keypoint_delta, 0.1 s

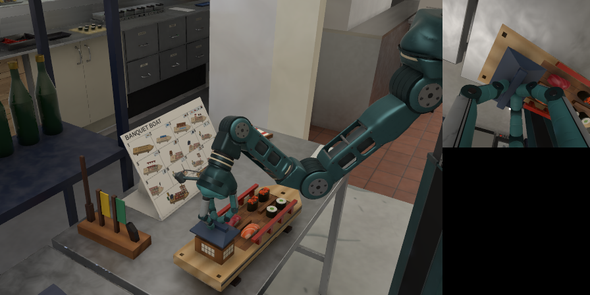R 2 658 859, 0 100 1, 60 -1 80, 9, tips 0 -21 153, 7 4 148, -7 4 147. Base. Camera 831, 1 46 89, 100 -2 0

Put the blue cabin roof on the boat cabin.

R500505500506500505496500491t500521490i489493491m511493492 B500500500
